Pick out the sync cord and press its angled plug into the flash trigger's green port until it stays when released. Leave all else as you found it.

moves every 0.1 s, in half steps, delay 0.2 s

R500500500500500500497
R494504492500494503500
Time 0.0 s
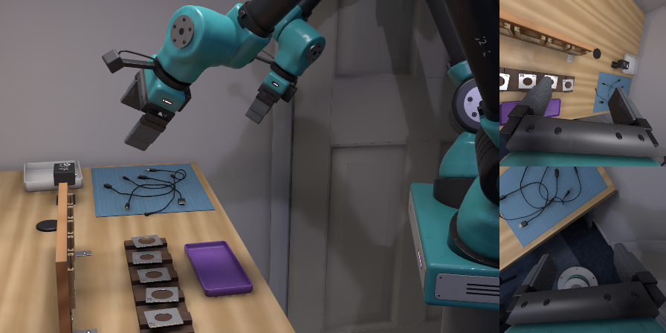C515 R505586685449585511519499598094 L453564556442577527481455587094

R483508480499486507495
R470514468496480510500
R460520457494472513496
R457524452492468512500
R457522449491466511495
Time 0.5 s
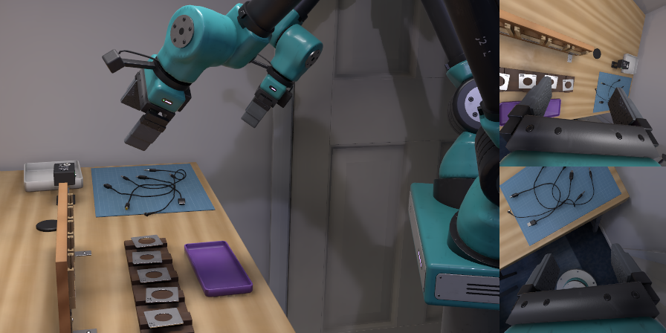C515 R500589680443582503507501600082 L453564556442577527481455587094

R461518453491468508500
R468518461492474506500
R471516466493476502495
R469518462493474499500
R464518456493468496495
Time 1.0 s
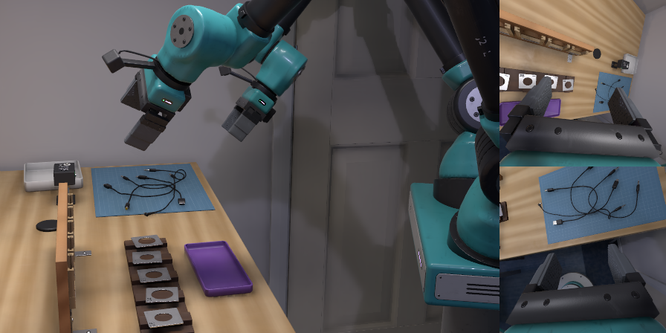C515 R490595667439577480478509597073 L453564556442577527481455587094

R458522450495464493500
R460526452497466492495
R461526450501466490500
R461526453505466488495
R463526454506468487500
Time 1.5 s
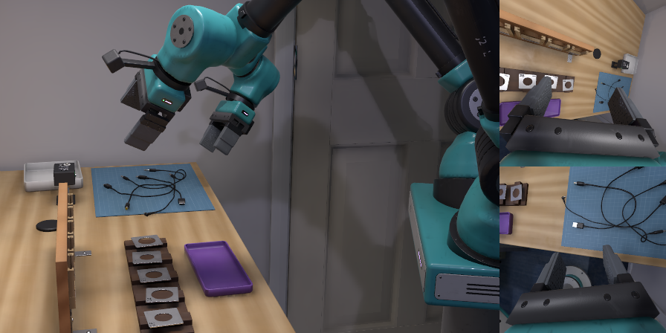C515 R480601654453578458450516585062 L453564556442577527481455587094

R463526457510470485495
R463524457515470486500
R463524460519472487496
R465526461522476487500
R465524464525478487496
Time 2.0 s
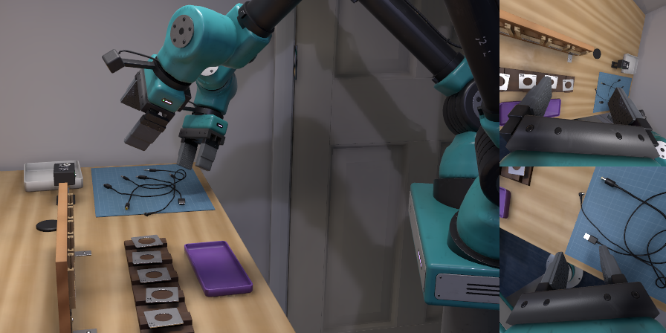C515 R470608642478587456429516568048 L453564556442577527481455587094

R464524466528480490500
R464522466531482492496
R465522467532486494500
R467522468534486495497
R468520472531488498500
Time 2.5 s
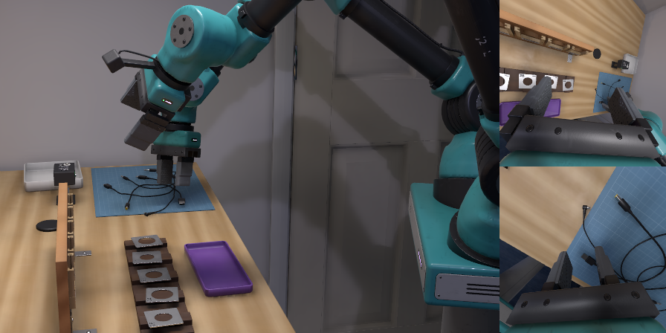C515 R460615631494597477418508556040 L453564556442577527481455587094

R473516476528492501500
R480510483523496501500
R486506488514496502500
R494504495507498501500
hold
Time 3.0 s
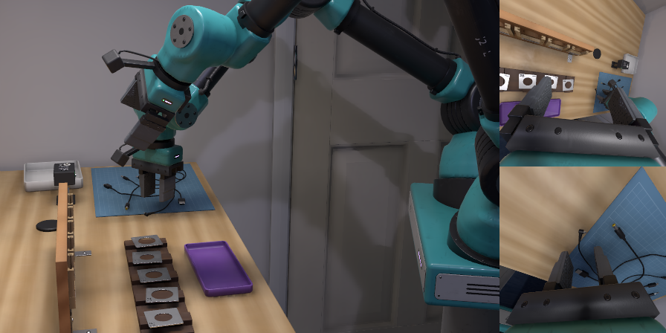C515 R453619625497600502413496550037 L453564556442577527481455587094

R500500500
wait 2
R503508500500500500491
R506516502500500500478
R510522504
R512524505500502500500
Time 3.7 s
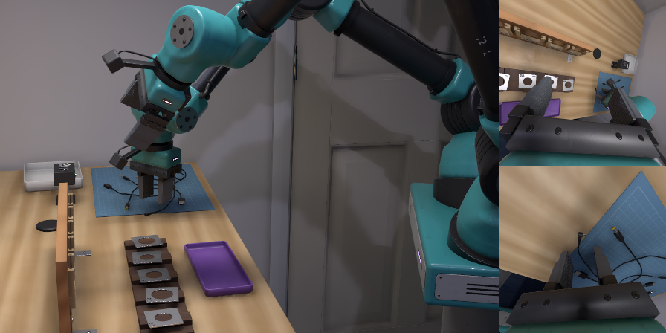C515 R453620624496600504413495549032 L453564556442577527481455587094

R507522504
R503518503
R500512500
R500508500
hold
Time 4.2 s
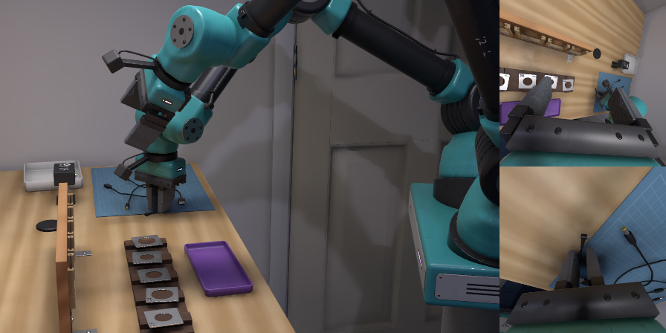C515 R455626625496600504414495550015 L453564556442577527481455587094

R500502500500500500485
hold
hold
hold
hold
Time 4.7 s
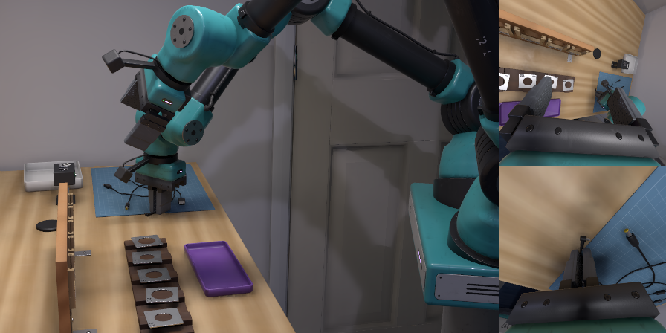C515 R455626625496600504414495550004 L453564556442577527481455587094

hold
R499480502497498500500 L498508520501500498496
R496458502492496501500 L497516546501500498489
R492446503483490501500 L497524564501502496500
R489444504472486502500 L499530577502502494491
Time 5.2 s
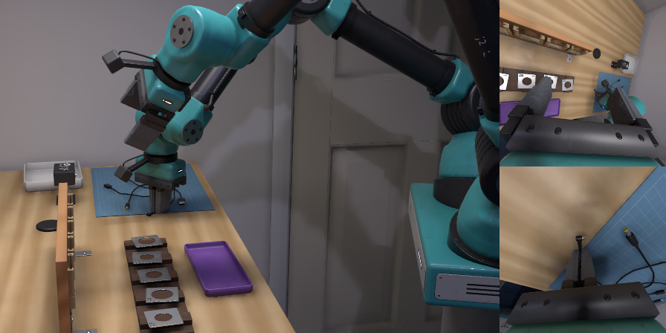C515 R455626625497600504413495550002 L453564556442577527481455587094

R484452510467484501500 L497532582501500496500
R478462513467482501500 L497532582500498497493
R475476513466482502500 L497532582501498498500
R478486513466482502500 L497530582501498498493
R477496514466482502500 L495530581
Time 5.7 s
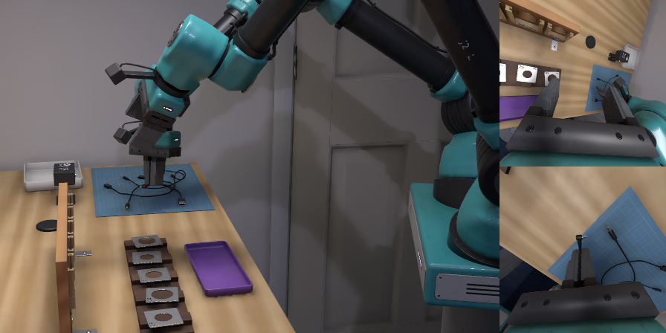C515 R451612627496598479407504538002 L452572578446579528479455587069

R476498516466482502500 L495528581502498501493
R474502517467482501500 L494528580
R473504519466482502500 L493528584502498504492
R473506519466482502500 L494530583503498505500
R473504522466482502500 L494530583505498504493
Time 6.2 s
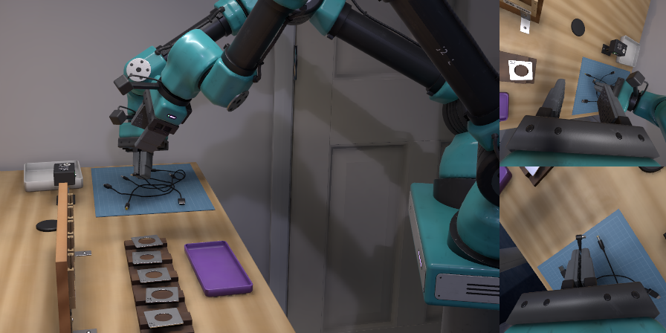C515 R444609631501586449402512518002 L450580600445579527477455586055

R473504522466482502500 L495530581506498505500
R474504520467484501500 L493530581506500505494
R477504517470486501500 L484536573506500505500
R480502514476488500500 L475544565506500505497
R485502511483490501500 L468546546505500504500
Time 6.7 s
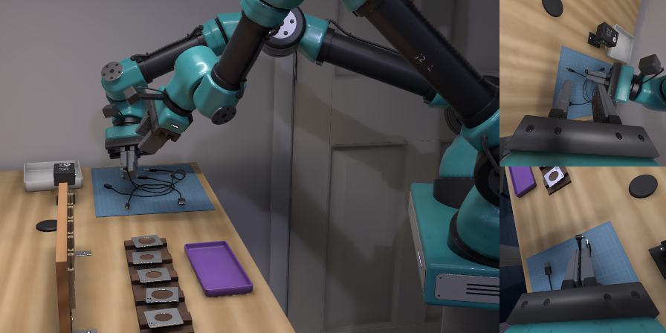C515 R437610636510566426401512498002 L448589623441576529478451584034

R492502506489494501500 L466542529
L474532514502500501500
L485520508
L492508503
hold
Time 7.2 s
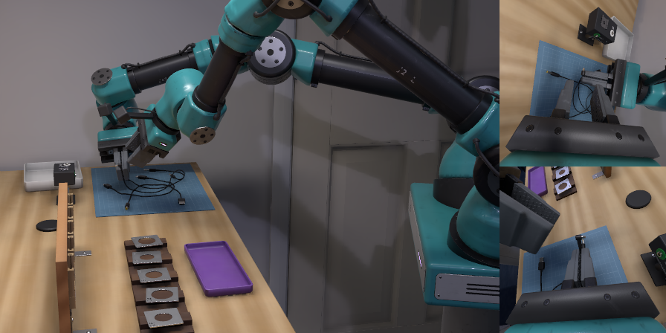C515 R433611639515555418401510488002 L440600635439573531479447582031

hold
hold
hold
L497506503505504497492
L492512506511508494485
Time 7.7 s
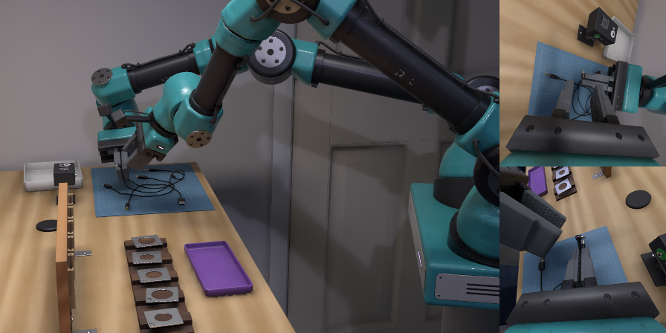C515 R433611639515555418401510488002 L439601635439573531479447582031

L489516506512508492500
L489518506509506492496
L490518505505504494500
L493510505
L496504502
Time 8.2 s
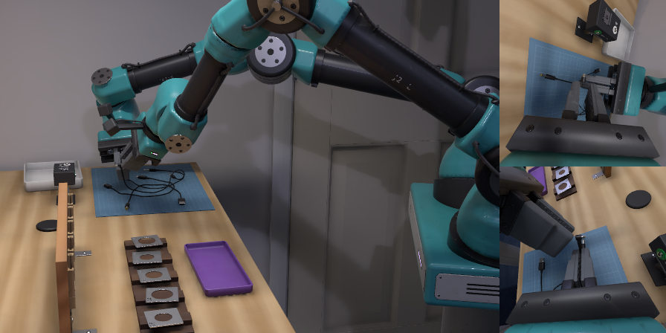C515 R433611639515555418401510488002 L438603636444573539481442579013

L497502500
L499502502
hold
hold
L500500500500500500486
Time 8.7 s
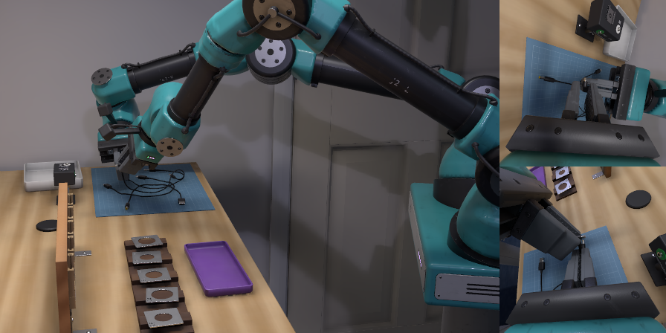C515 R433611639515555418401510488002 L436606637446573541481441579013

hold
hold
hold
hold
hold
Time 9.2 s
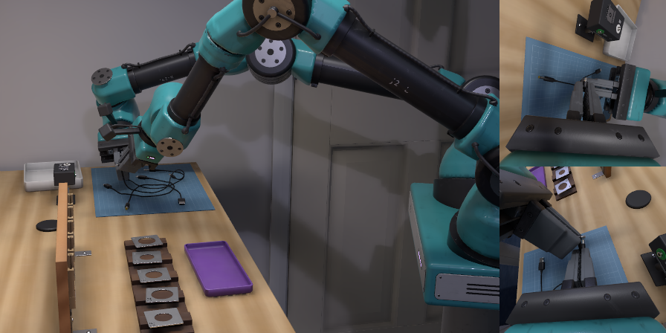C515 R433611639515555418401510489002 L436606637446573541481441579005

R500500500500500500511
hold
hold
hold
R497496513500500500504
R494486534
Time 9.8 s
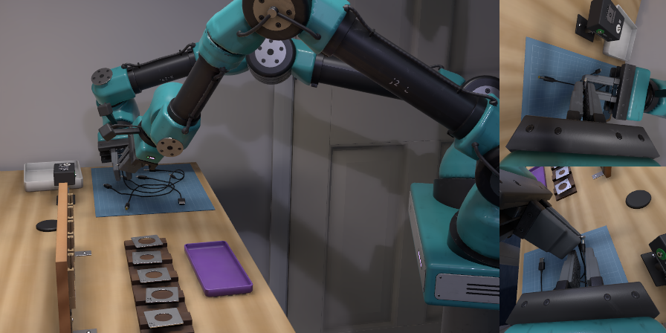C515 R433611639515555418401511488013 L436606637446573541481441579005

R486472543502506507512 L495504503497500503500
R473458537505518515500 L485510508492498506500
R464446529507524519516 L473516513486494509500
R463444526508526521500 L466520518481492513500
R463444524507526522517 L462522520478490513500
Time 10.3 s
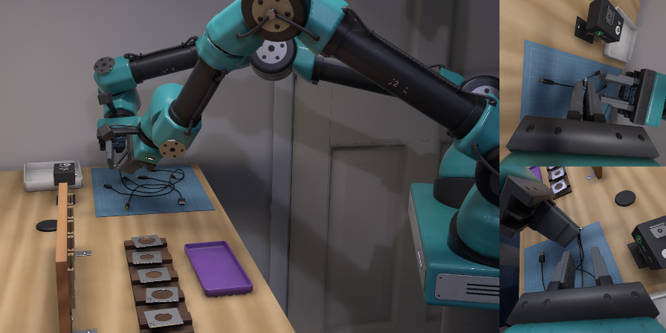C515 R430605647507557418400505495029 L435607638444573539481443580005

R462440525507526522500 L460524521477490514500
R462442525507526522517 L463522515478490513500
R461440527509526524500 L465516512482492511500
R465446525508526521513 L467512508488494508500
R469452520507522517500 L470506503
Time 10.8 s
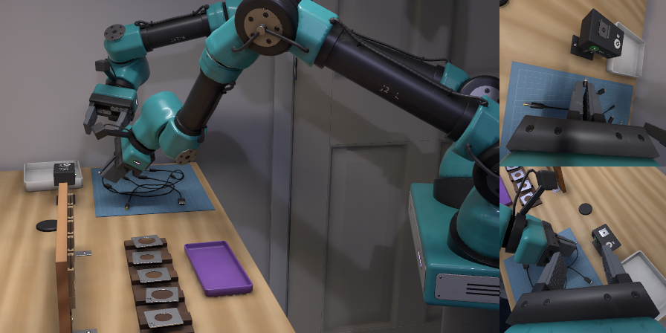C515 R419589654475560424403484519064 L424613642434572520480457588005

R477462517504516514503 L476502500
R485476511502512510500 L483500498
R491486508503506505500 L490500499
R496496502502502501500
hold
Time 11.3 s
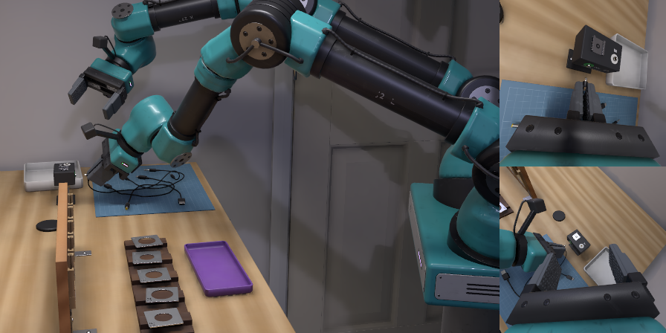C515 R412577659453559434412469535080 L417615643431571514479462590005

hold
hold
hold
hold
hold
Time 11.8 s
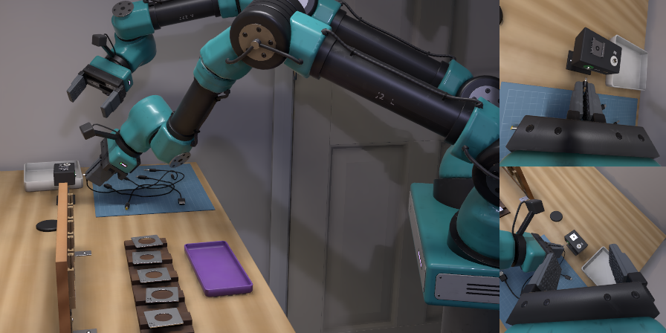C515 R411577659452559435412468536080 L417615643431571514479462590005

hold
hold
hold
hold
hold
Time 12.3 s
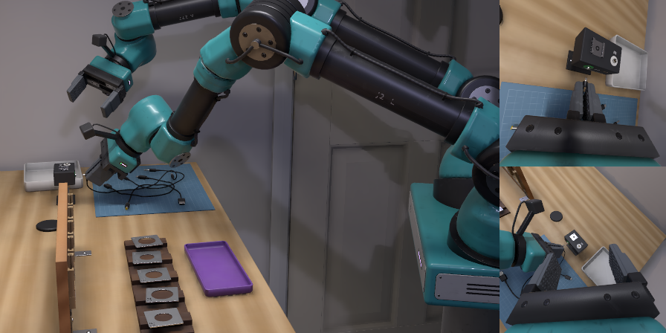C515 R411577659452559435412469536080 L417615643431571514479462590005

hold
hold
hold
L496500499
L493498499500500497500
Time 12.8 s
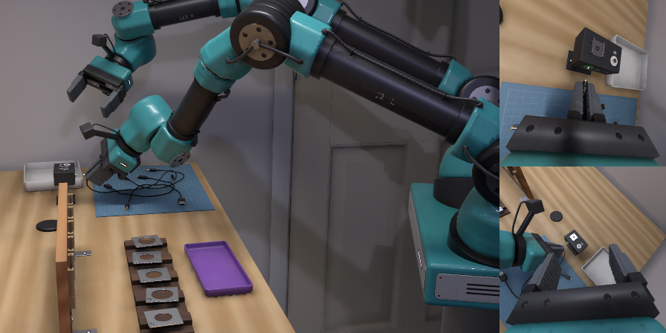C515 R411577659452559435412469536080 L417615643431571514479462590005

L490498499501498496500
L489498501501498496500
L492500501501500496500
L494498500
L494498498
